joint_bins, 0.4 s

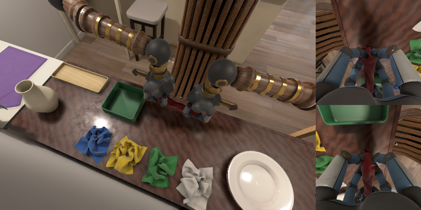R joints 49 69 -112 127 61 -83 -50, 474 -113 126, 0 5 -100, -68 73 3, 16, tips 0 -17 175, 13 1 174, 2 18 176, -18 0 176. L joints 46 56 -103 123 55 -96 -58, 479 64 126, -1 -4 -100, 74 68 -3, 26, tips 0 20 176, 14 0 173, 4 -26 179, -26 4 179. Torso joints 452. Base. Camera 817 0 745, -44 -15 -88, -36 93 2

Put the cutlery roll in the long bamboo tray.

143 133 125 134 130 131 119 2 128 128 128 128 128 128 128 128 128 128 128 128 112 125 135 124 128 124 137 14 128 128 128 128 128 128 128 128 128 128 128 128 128 128 128 128
